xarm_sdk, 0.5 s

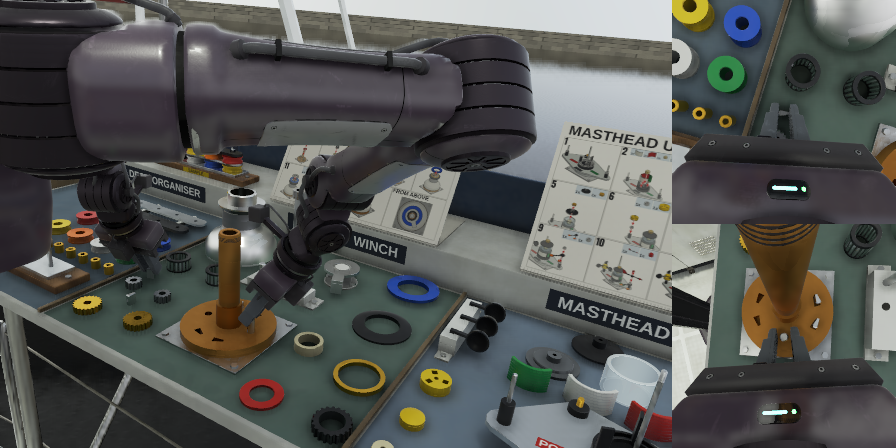R 432 -115 53, -7 52 -85, 99 14 0, 19. L 483 170 27, 49 11 -87, 22 -98 0, 15. Base. Camera -148 -561 501, 82 44 -37, 50 -86 8
right.set_servo_cartesian([432.4, -114.7, 52.9, 180.0, -31.9, 97.8])
right.set_gripper_position(143)
left.set_servo_cartesian([483.1, 169.6, 27.0, -180.0, -29.9, 12.6])
left.set_gripper_position(115)
base.move(0.0, 0.0, 0.0)

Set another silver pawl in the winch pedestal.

right.set_servo_cartesian([450.9, -126.6, 96.1, 179.6, -29.8, 93.1])
right.set_gripper_position(437)
left.set_gripper_position(59)
base.move(-0.1, 0.0, 0.0)
